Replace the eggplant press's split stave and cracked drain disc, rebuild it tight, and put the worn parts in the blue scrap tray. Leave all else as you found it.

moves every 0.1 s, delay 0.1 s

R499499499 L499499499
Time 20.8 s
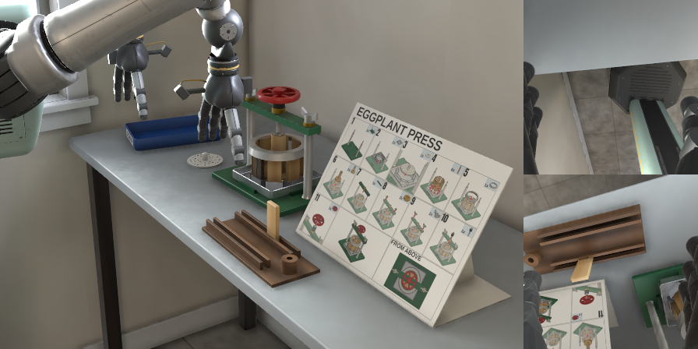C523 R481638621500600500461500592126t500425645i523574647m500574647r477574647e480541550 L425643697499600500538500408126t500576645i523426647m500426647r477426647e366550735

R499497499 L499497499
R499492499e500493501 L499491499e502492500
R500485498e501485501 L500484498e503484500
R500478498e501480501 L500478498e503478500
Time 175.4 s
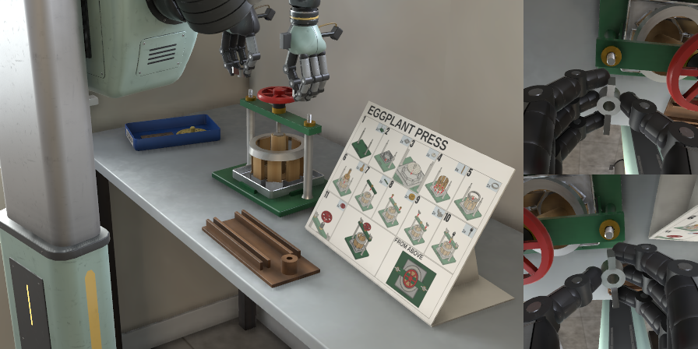C523 R521623661499600500559501419016t500484644i523511645m500518647r477511645e548513600 L489624706501600499559499419016t500516645i523490644m500483646r477489645e422521723

hold
hold
Ri500493497r500492497
hold
R502502501499500499500 L503502500501500501500
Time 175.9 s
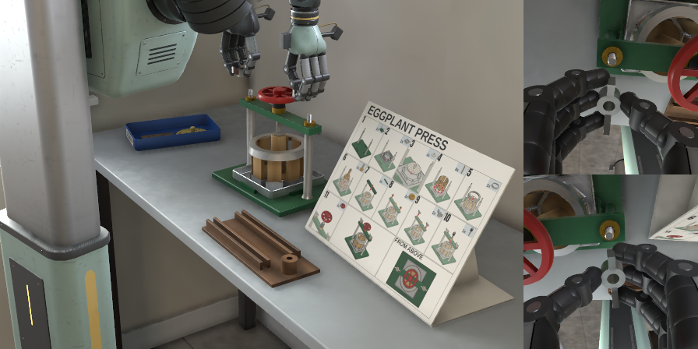C523 R521623661499600500559501419016t500484644i523511645m500518647r477511645e548513600 L489624706501600499559499419016t500516645i523490644m500483646r477489645e422521723

R506507506498500498500e492502515 L508506504
R509511508497500497500 L511511506501500501500
R509513508496500496500 L510513506501500501500
R505513505497500497500 L507513504501500501500
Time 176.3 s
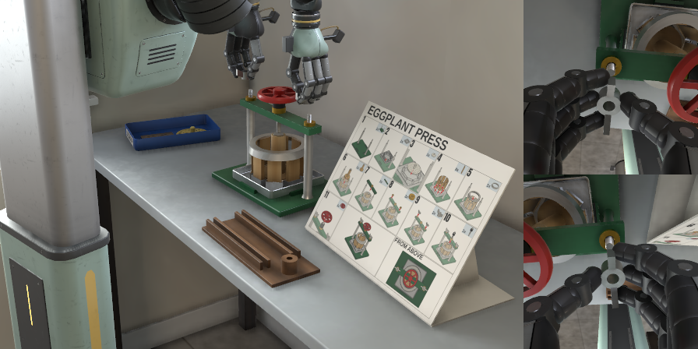C523 R524626663502600497559497419016t500484644i523511645m500518647r477511645e545514605 L492627708499600500559501419016t500516645i523490644m500483646r477489645e426522722

R501512501 L503512500
R500510499 L500510498
R499508498 L499508498
R499508498 L499508499
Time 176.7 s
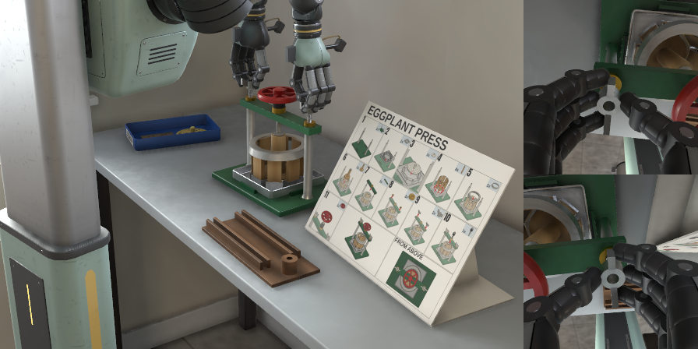C523 R525633665504600495559493419016t500484644i523511645m500518647r477511645e544518610 L494633709498600501559502419016t500516645i523490644m500483646r477489645e430526722

R500508499 L499508499
R500505500 L500506499
hold
hold
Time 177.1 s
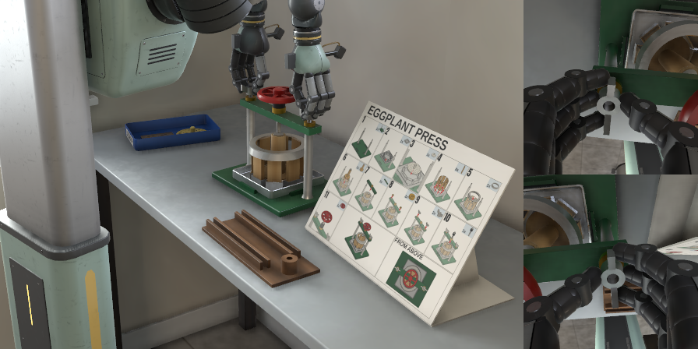C523 R525636665504600495559493419016t500484644i523511645m500518647r477511645e544519611 L494637709498600501559502419016t500516645i523490644m500483646r477489645e431528722

R500499499
hold
Rt500508497i500496498m500492497r500496498 Lt500492497i500503498m500508497r500504498
R500499499500501500500t500499500i500500501m500499500r500500501 L500499499500501500500t500499500i500501500m500501500r500501500
Ri500501500m500501500r500501500 Lt500501500i500499500m500499500r500499500
